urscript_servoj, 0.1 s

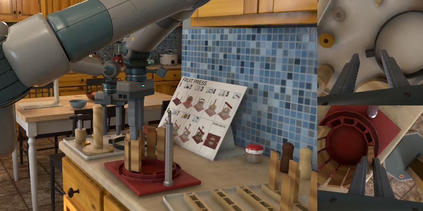R joints 117 11 -117 113 -71 62 154, 487 11 152, 0 0 -100, -90 -45 0, 13. L joints 89 61 -99 97 88 -80 -99, 597 434 53, 0 0 -100, 70 -71 0, 46. Torso joints 774. Base. Camera -26 -955 443, 51 84 -18, 85 -52 1
servoj([2.0502, 0.1895, -2.0405, 1.9730, -1.2391, 1.0780, 2.6955]) # right
rq_move(229) # right
servoj([1.5529, 1.0718, -1.7194, 1.6957, 1.5361, -1.4045, -1.7322]) # left
rq_move(163) # left
set_torso([0.774])
set_base([0.000, 0.000, 0.0000])

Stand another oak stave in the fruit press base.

servoj([2.0396, 0.1824, -2.0538, 1.9720, -1.2538, 1.0637, 2.7018]) # right
rq_move(254) # right
